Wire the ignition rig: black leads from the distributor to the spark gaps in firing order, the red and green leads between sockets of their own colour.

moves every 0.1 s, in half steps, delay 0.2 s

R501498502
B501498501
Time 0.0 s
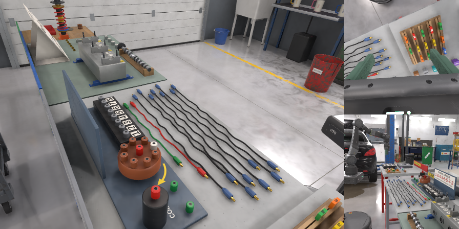C535 R619571343500600500526500403110e684477398

B503492503
R499500502 B506483507
B510473511
B513465514
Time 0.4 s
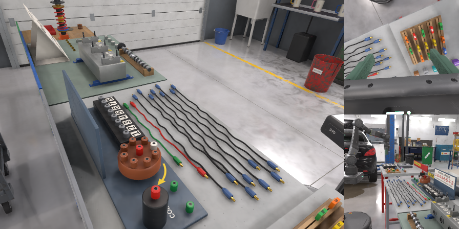C535 R618571344500600500527500404110e684477399

B516458517
B518452519
B521447522
B523442524
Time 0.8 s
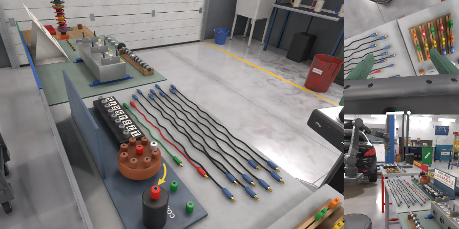C535 R612571353500600500531500405110e676477410

B524438526
B525436526
B526435527
B526434527
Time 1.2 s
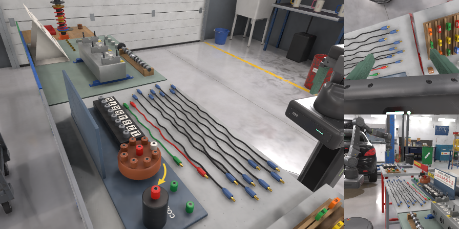C535 R600571368500600500538500407110e661477428

B525435527
B524437525
B523441524
B522445523
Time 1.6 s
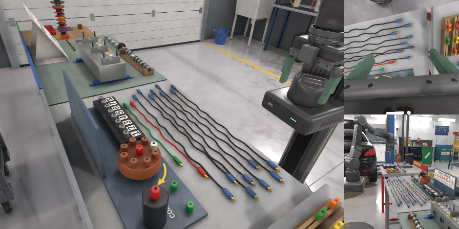C535 R587571382500600500545500411110e642477447

B519451521
B517457518
B514464514
B511471511
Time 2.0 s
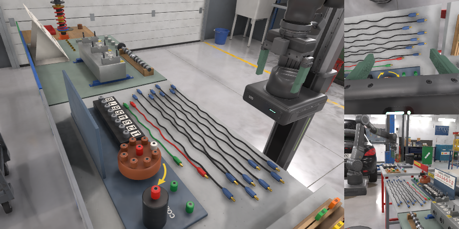C535 R575571394500600500551500414110e625477462

B507480508
B504488505
hold
hold
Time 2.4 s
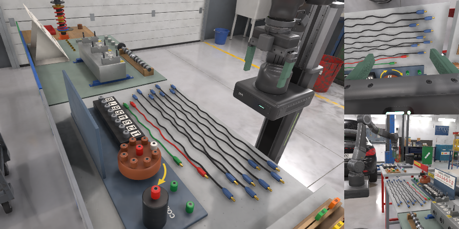C535 R568571399500600500554500416110e616477470

hold
hold
hold
hold
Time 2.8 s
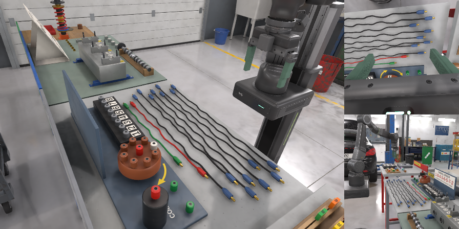C535 R569571399500600500554500416110e615477471

R501504503
R501514503e500514500
R499526502e500530500
R500536500e500540500
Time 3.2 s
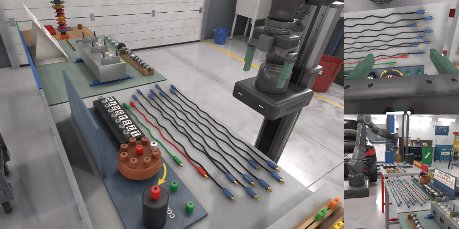C535 R569572399500600500554500416110e615477471

R502544501e499542497
R501552503e499542497
R501548503e499542497
R501542503e500542500
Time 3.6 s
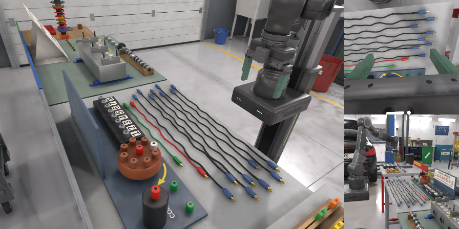C535 R569581399500600500554500416110e615484470

R501538503e500542500
R501540503e500542500
R499538502e500542500
R499538502e500542500
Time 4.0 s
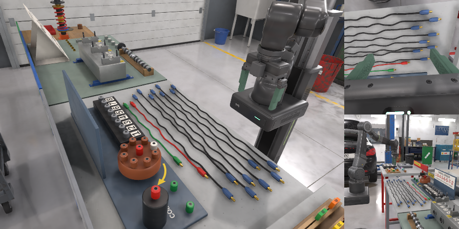C535 R569590399500600500554500416110e615493470

R502540501e500542500
R502540501e500542500
R501542503e500542500
R499538502e500542500
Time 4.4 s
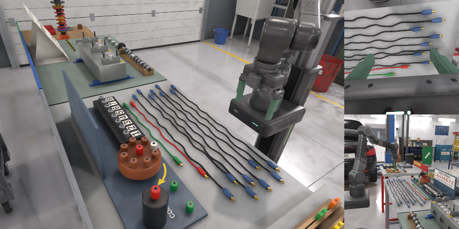C535 R569599399500600500554500416110e615502470

R501540503e500542500
R501542503e500542500
R502540501e500542500
R500532500e501542503
